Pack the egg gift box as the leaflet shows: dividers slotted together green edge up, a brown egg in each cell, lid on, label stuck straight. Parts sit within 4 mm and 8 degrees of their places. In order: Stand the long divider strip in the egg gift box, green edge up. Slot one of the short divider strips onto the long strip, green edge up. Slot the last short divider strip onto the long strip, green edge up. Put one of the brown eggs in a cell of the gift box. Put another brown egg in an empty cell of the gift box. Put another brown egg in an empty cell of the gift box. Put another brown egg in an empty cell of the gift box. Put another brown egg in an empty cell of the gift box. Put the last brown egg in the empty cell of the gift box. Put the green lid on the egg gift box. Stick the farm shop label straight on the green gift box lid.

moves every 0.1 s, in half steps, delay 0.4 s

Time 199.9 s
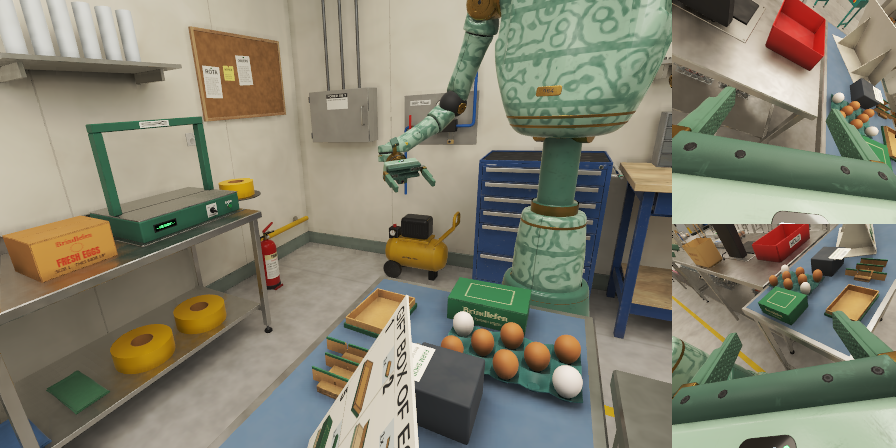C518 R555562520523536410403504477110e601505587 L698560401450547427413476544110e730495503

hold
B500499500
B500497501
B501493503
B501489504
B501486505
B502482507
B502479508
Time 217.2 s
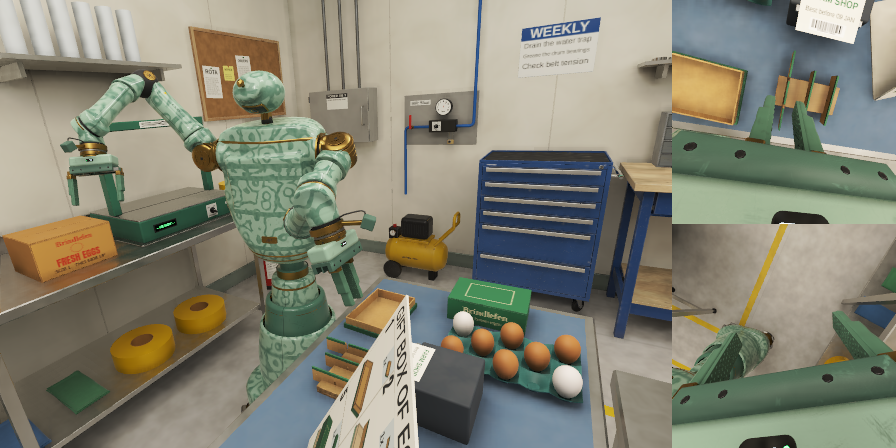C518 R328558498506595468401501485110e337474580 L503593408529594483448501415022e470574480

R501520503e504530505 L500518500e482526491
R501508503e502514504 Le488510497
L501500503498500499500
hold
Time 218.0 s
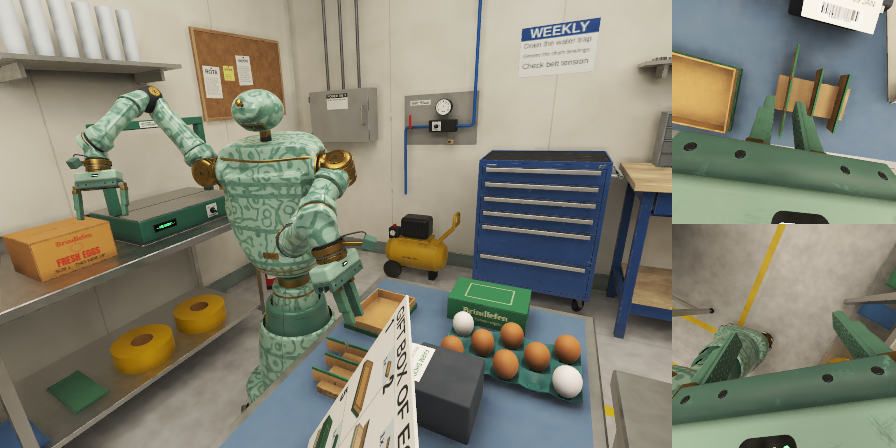C518 R328567499506595468401501485110e337485582 L503601409530594482448500415022e465584478

L502526492
L504544486501498503500
L505554484501498503500
L504552489501498503500
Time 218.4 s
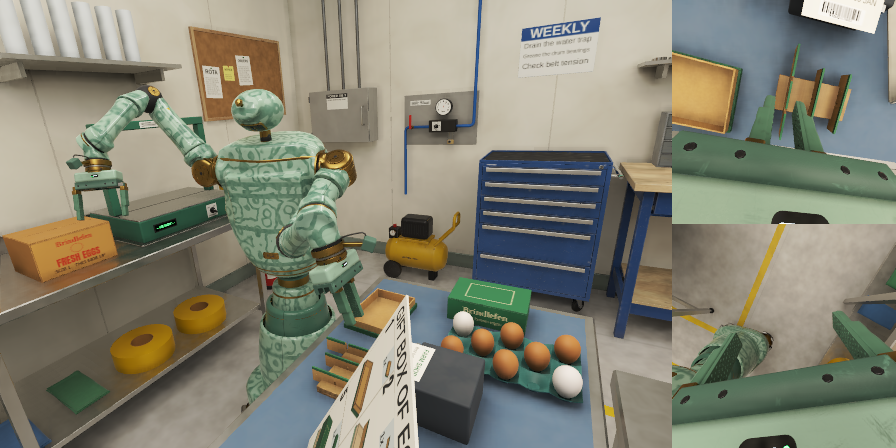C518 R328567499506595468401501485110e337485581 L504603408529594483449500414022e465585478

L500546496
L500538500
L500528500
hold
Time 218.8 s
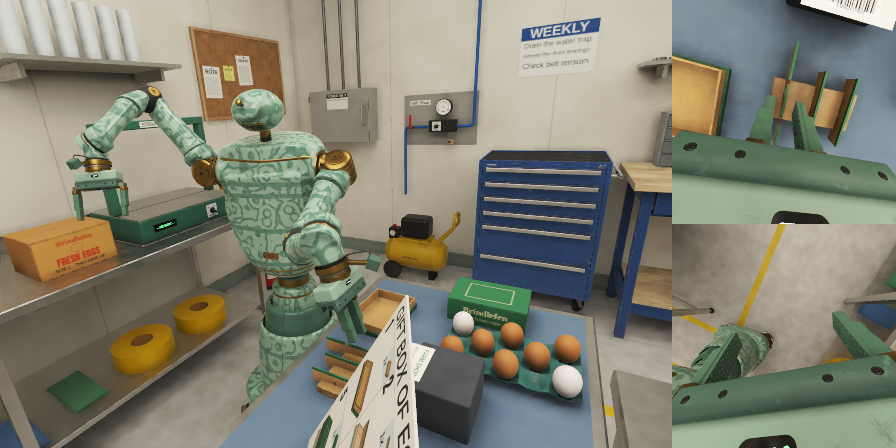C518 R328567499506595468401501485110e337485581 L504613405528595484450500414022e470589478

hold
L499500502
L499500502500500500478
hold
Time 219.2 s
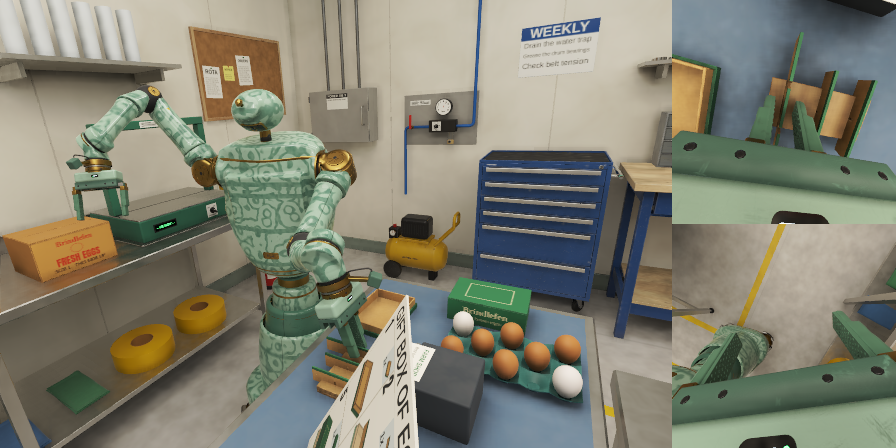C518 R328567499506595468401501485110e337485581 L504619405528595484450500413022e471591480

hold
hold
hold
hold
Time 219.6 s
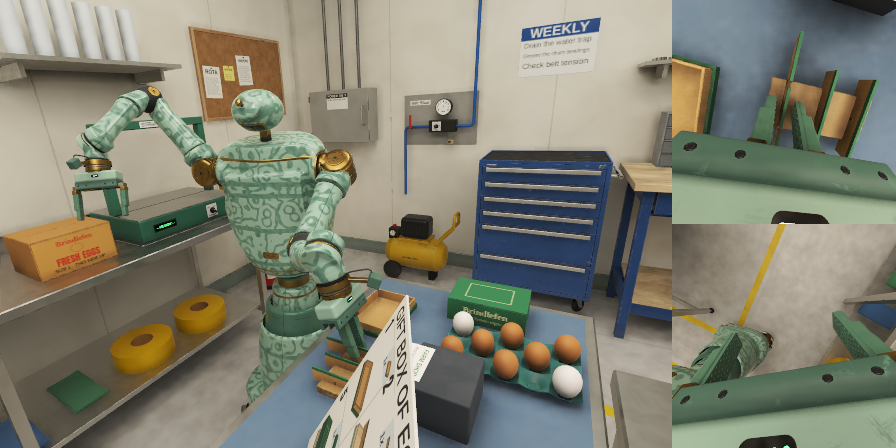C518 R328567499506595468401501485110e337485581 L504619405528595484450500413005e471591480

L502484501
L502464501
L503442507500508500500
L506432513500516500500
L509438520500524500500
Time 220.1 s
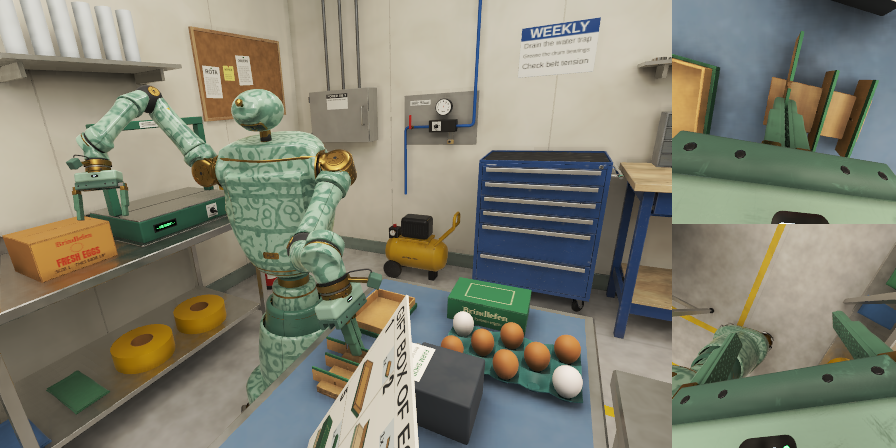C518 R328567499506595468401501485110e337485581 L504619405528595484450500414002e471591480

L512450526500534500500
L515458530500538500500
L515460530500538500500
L515458530501538498500
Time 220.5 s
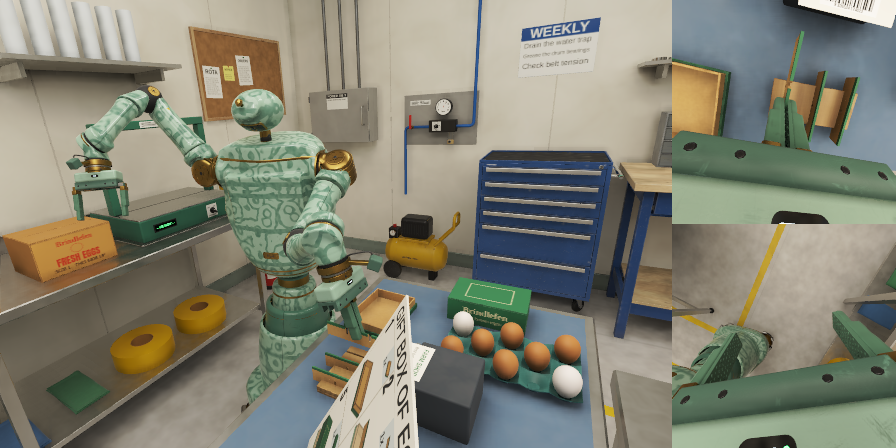C518 R328567499506595468401501485110e337485581 L505608406527595482445499416002e468587478

L515458530501538498500
L515460530501538498500
L517462531500538500500
L514468532500538500500
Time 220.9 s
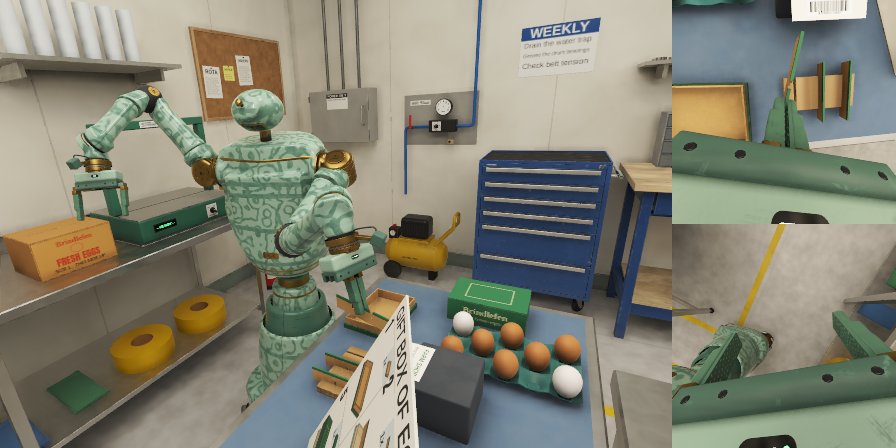C518 R328567499506595468401501485110e337485581 L508599412521595475425499434002e463584479

L514476532501538498500
L514486532501540498500
L516496533500540500500
L514508532500538500500
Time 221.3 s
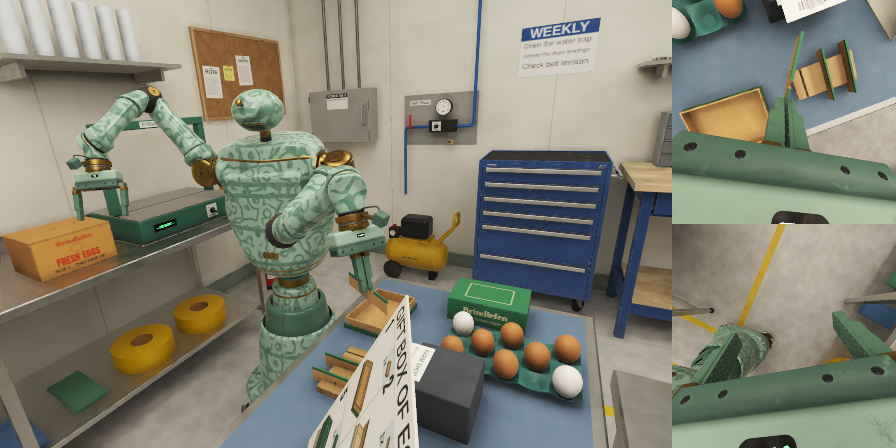C518 R328567499506595468401501485110e337485581 L511590419512594470408499460002e457573478

L513518533501538498500
L513526533501538498500
L516532533500538500500
L517536534502538501500
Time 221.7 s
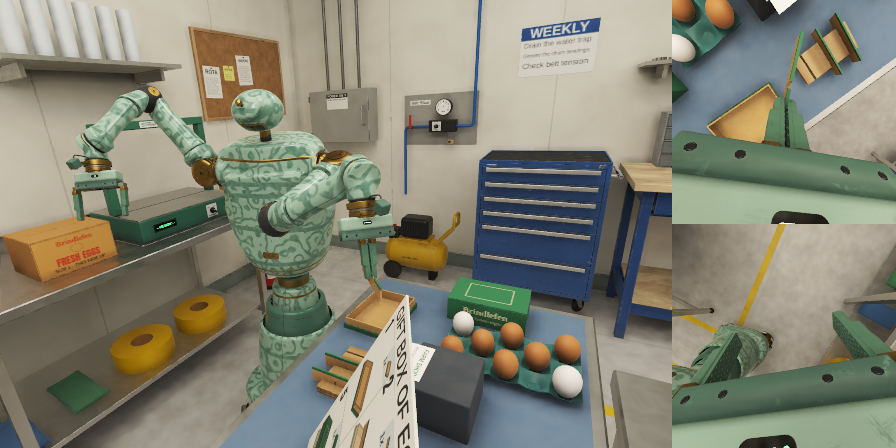C518 R328567499506595468401501485110e337485581 L514588426504594467401500488002e454566477

L516534533500538500500
L513534533500538500500
L515534534500538500500
L514532532501534498500
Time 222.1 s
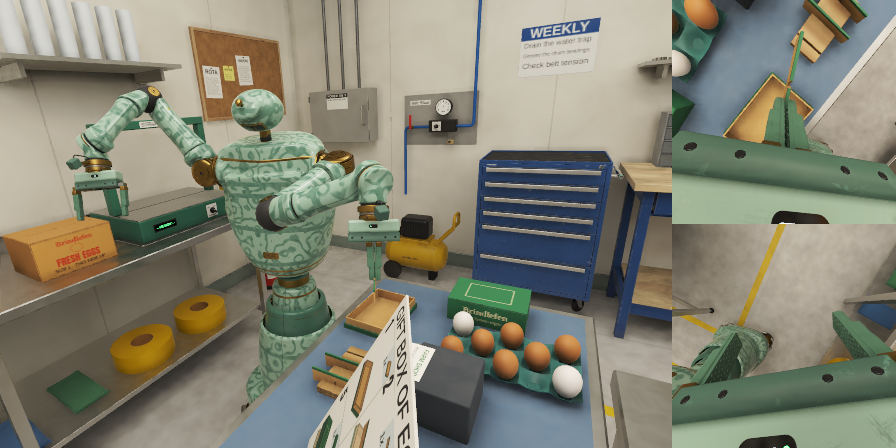C518 R328567499506595468401501485110e337485581 L516594433495595468401500516002e455563476

L511528528501530498500
L508520521500524500500
L507514516500516500500
L504506509500508500500
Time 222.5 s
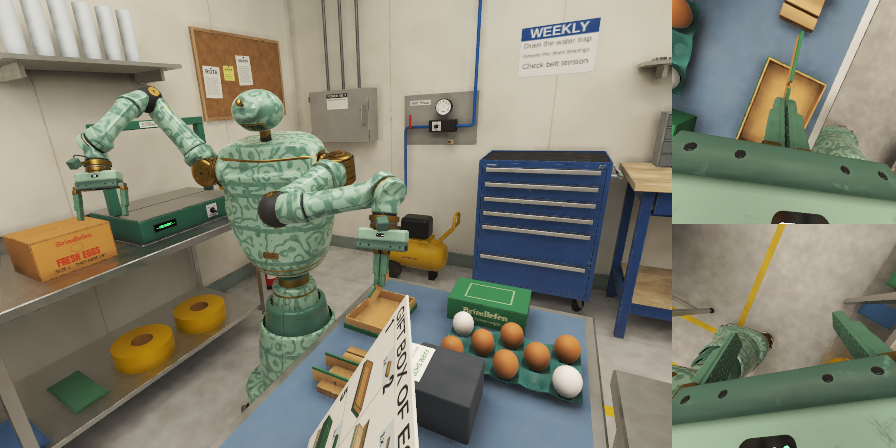C518 R328567499506595468401501485110e337485581 L519602440486595471410500543002e457560473

hold
hold
L499504502505498496500
L497510505510496494500
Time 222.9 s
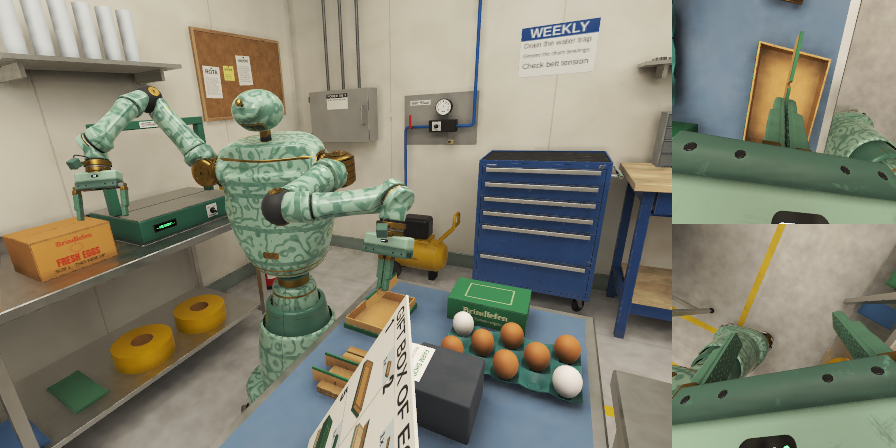C518 R328567499506595468401501485110e337485581 L520606444482595473417500556002e459558472

L496516507510496494500
L498518508509498493500
L499520506
L499520502
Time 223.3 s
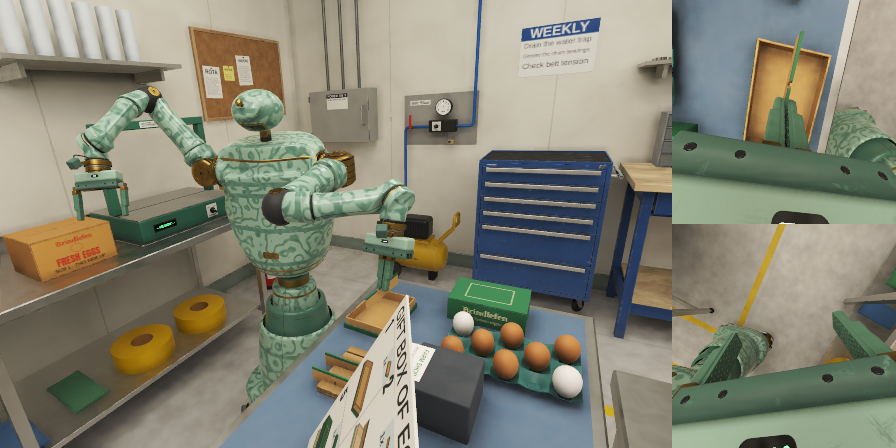C518 R328567499506595468401501485110e337485581 L520607445483596476417500556002e458560473

L500518500
L502516501
L500512500
L500508500
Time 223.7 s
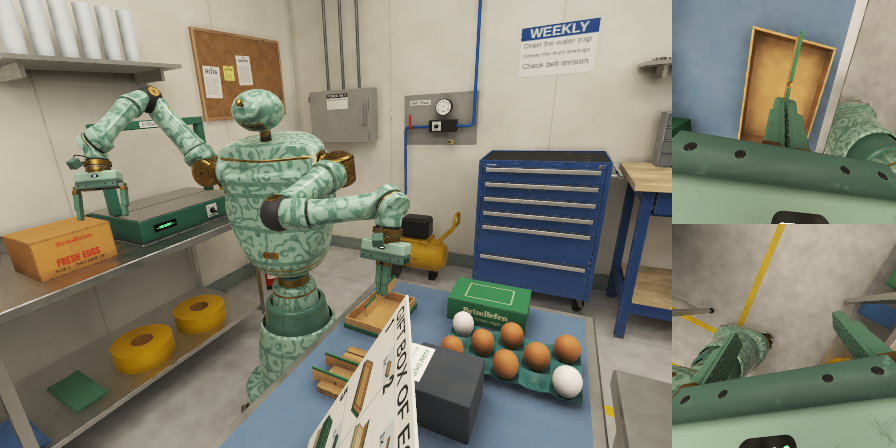C518 R328567499506595468401501485110e337485581 L520611446487597480416500555002e457565475

L498504499
L498502496
L498504496499500502500
L498504499495500504500
